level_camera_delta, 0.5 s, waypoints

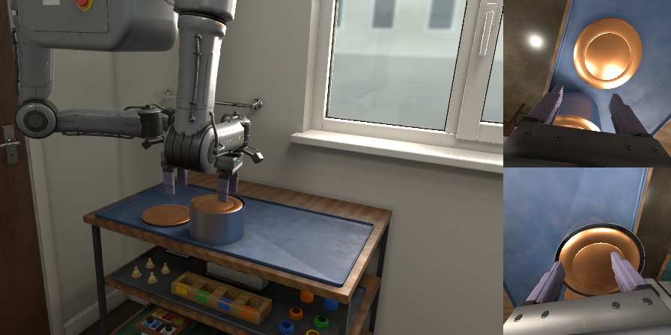R -58 442 1169, -7 100 2, -28 0 -96, 78. L -222 441 1214, 2 100 0, 27 -1 96, 78. Base. Camera 576, 1 29 96, 100 -3 0

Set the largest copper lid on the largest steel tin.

R400515607499452498500 L377515536500452498500 B500500500
